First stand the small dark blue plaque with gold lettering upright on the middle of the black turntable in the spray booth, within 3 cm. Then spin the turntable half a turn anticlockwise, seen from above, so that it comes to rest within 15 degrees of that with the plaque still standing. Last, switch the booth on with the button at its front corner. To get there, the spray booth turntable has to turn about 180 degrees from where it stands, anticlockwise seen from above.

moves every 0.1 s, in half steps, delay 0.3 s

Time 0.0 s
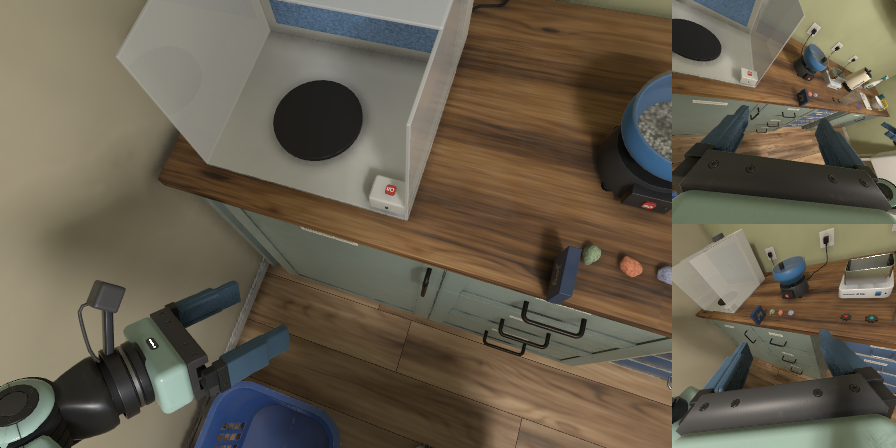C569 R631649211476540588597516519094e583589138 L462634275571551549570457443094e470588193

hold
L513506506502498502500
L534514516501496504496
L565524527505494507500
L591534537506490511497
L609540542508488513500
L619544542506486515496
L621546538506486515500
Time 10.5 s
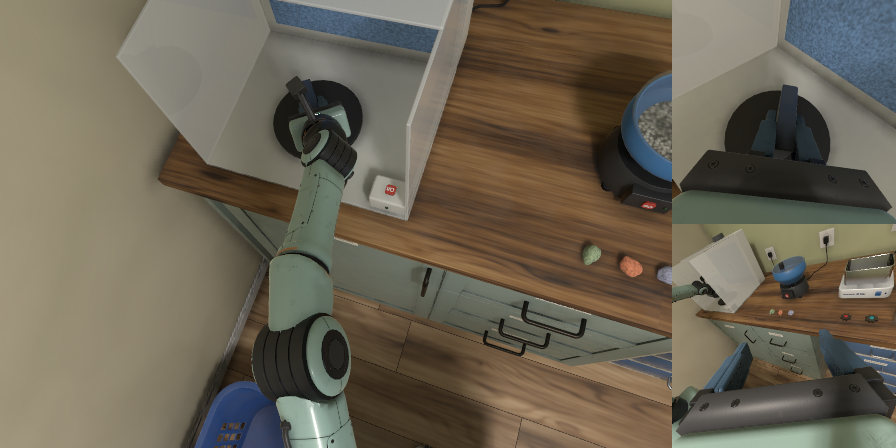C569 R631649211476540589597516519094e583589138 L465693381478558579596500527023e473640262

L500510500
L500510500
L500500500
hold
hold
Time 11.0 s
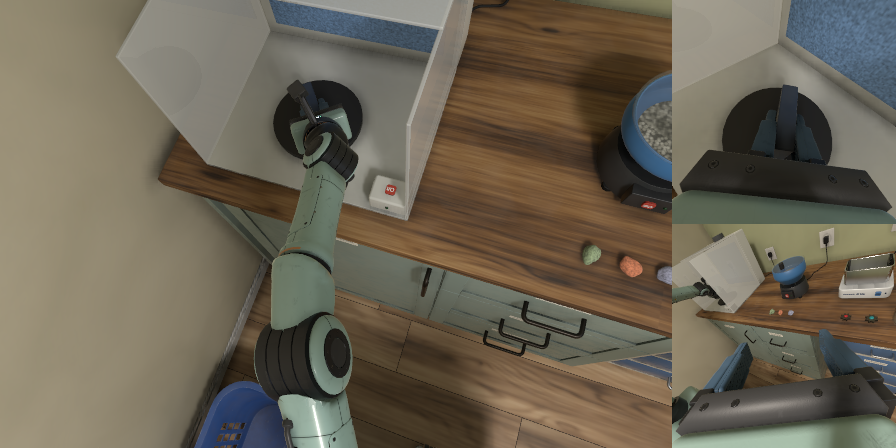C569 R631649211476540589597516519094e583589138 L465694381478558579596499528023e473640263

hold
hold
hold
L500500500500500500522
hold
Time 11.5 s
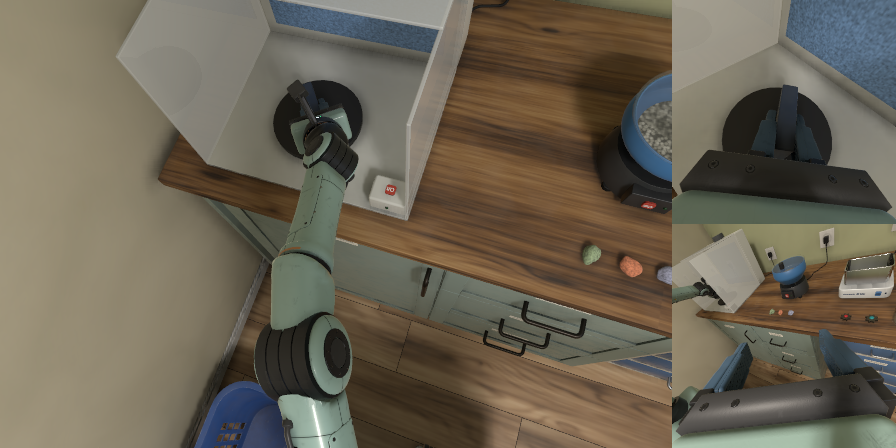C569 R631649211476540589597516519094e583589138 L465694381478558578596499528023e473640263

hold
hold
hold
L504490488
L508480473
L514464454
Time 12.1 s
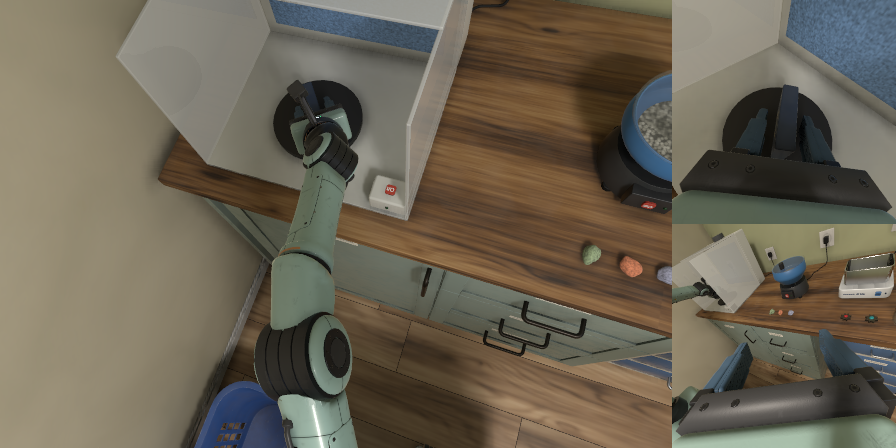C569 R631649211476540589597516519094e583589138 L465694381478558578596499528045e473640263

L514454437
L503444434501498496500
L484444437504496490500
L457458465507494483500
L436480494510490475460
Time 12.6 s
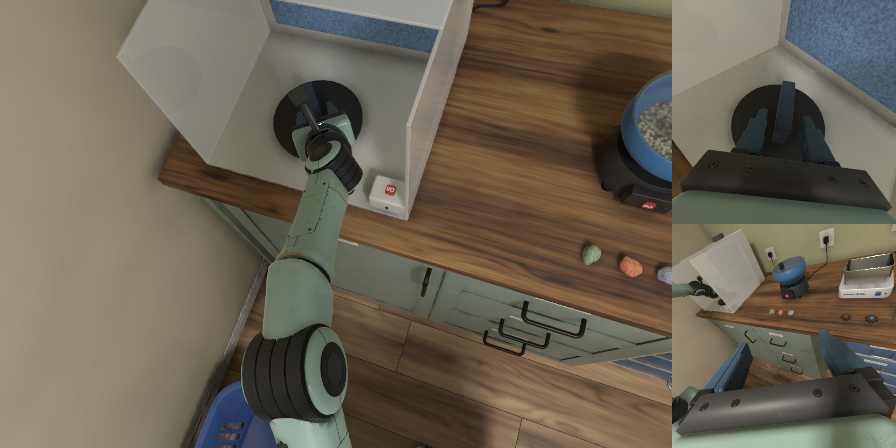C569 R631649211476540589597516519094e583589138 L467687371478558579596499528045e473626256

L427510525511490471460
L433536540511488469471
L444556546511490471500
L456564546510490473500
L468564537508494479500
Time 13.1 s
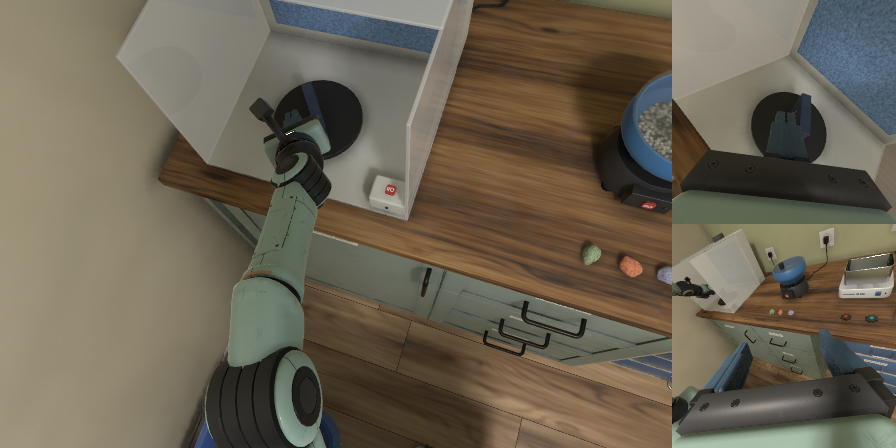C569 R631649211476540589597516519094e583589138 L455684370482556581592481533000e466624253

L477556529507494485500
L487544518
L494534511503498496500
L499520506500500498500
L500512502
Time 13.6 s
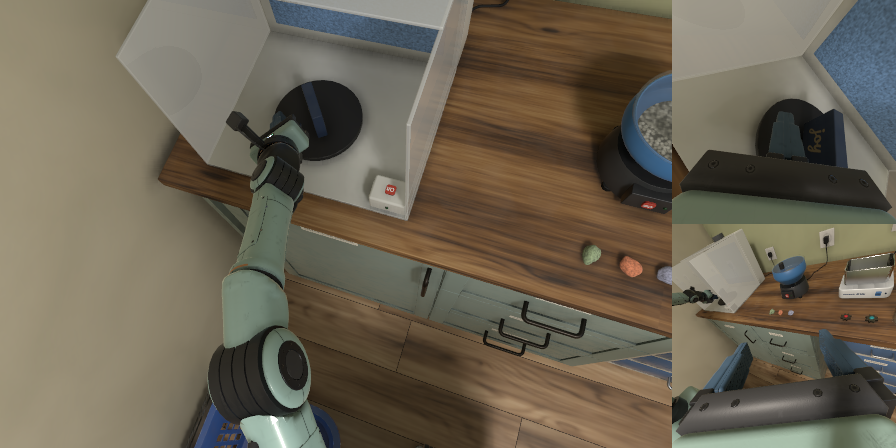C569 R631649211476540589597516519094e583589138 L448696377486553583586466537000e462638259

hold
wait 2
L500502500
L500512500
L501518496
L504518488500504500500
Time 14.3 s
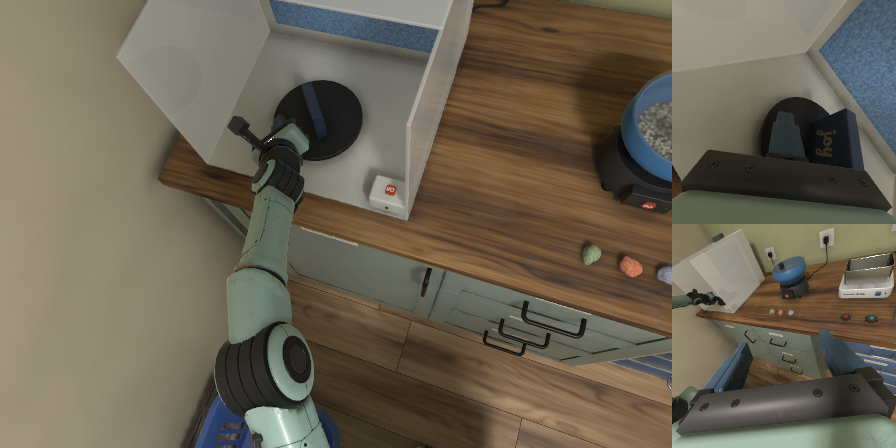C569 R631649211476540589597516519094e583589138 L448699378486553583586465537000e462641259

L512516478498510500500
L523514461496518499500
L539514450494524499500
L558514443492528499500
L578514446492526499500
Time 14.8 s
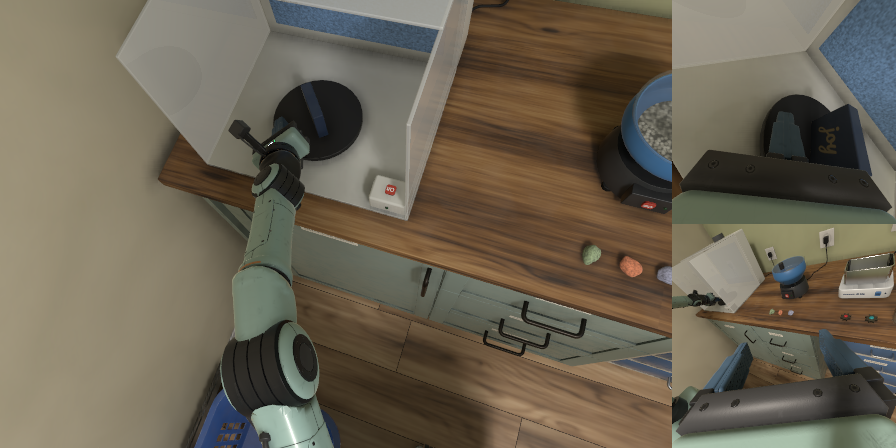C569 R631649211476540589597516519094e583588138 L449700376489553584587465534000e464637259

L592514460494524499500
L601514480494520499500
L601514502496514499500
L595514524
L584514544
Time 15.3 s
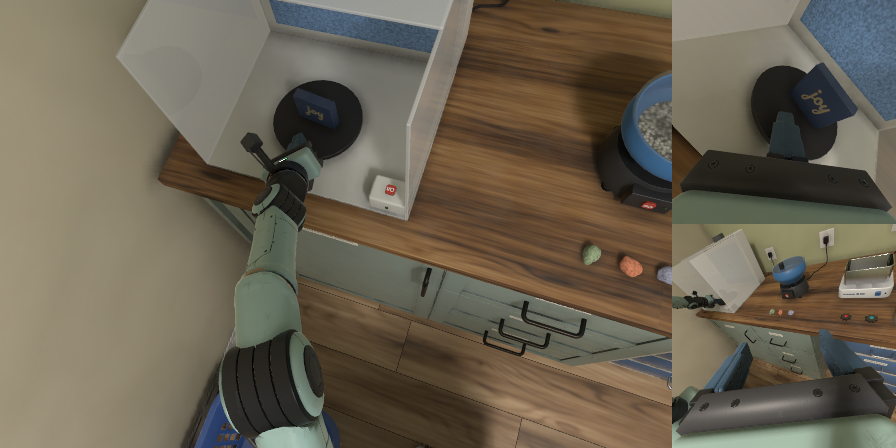C569 R631649211476540589597516519094e583589138 L462700366504555583592465519000e470626255

L569512560498496500500
L553512573500490500500
L534512578502484498500
L516510578502482498500
L501512569502482498500
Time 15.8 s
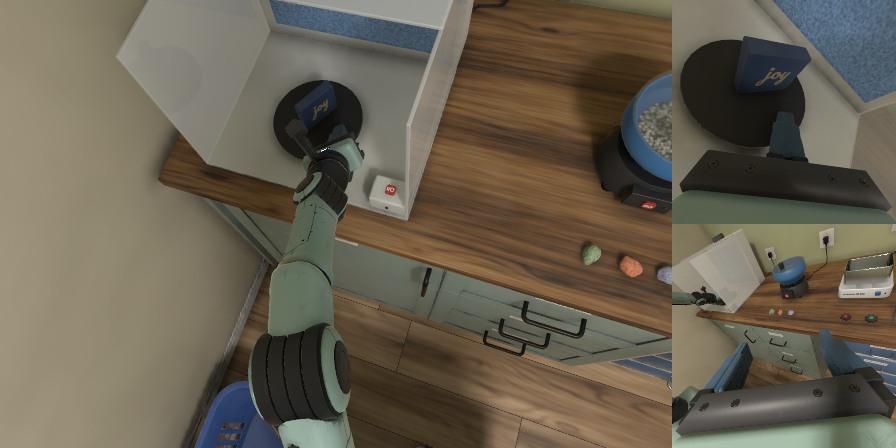C569 R631649211476540589597516519094e583589138 L480700374507556583592465516000e475633260

L494512552500484498500
L493512533500488498500
L495510515
hold
hold
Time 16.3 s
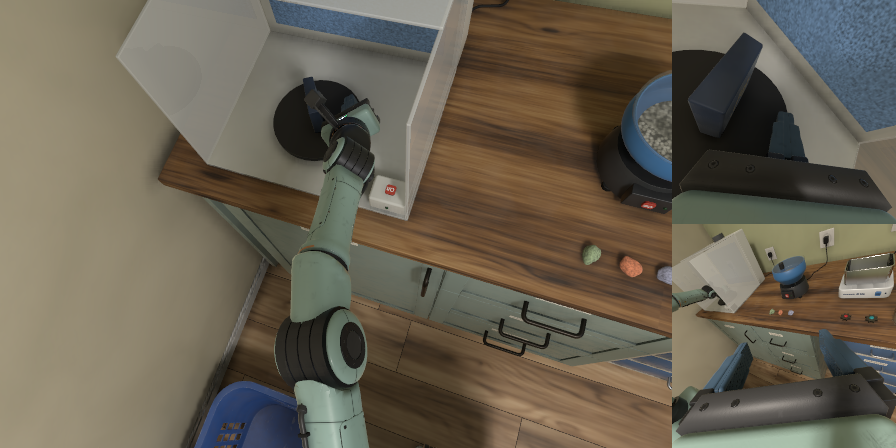C569 R631649211476540589597516519094e583589138 L482700388496554584590465527000e478652267

hold
L499492492498504502500
L497484479497512506500
L495480459496522512500
L496484441497532518500
